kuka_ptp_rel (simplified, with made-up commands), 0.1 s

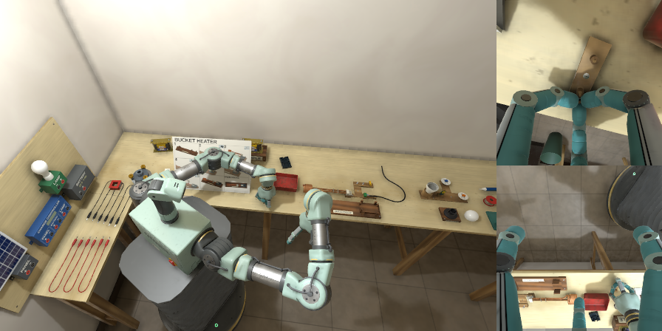R joints 154 76 -124 112 -123 145 69, 329 -439 256, 0 0 -100, 0 100 0, 142, tips 0 -82 147, 71 41 147, -71 41 147. L joints 86 -9 -93 70 -126 105 36, 483 -136 8, 0 0 -100, 98 -18 0, 4, tips 0 11 132, 9 -5 133, -8 -5 133. Torso joints 264. Base. Camera -201 -574 1300, 50 40 -77, 61 -79 -2

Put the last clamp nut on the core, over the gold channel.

L: PTP_REL {A1 0.43, A2 0.03, A3 0.15, A4 0.14, A5 0.22, A6 0.31, A7 -0.07}
L: GRIP(0.1)
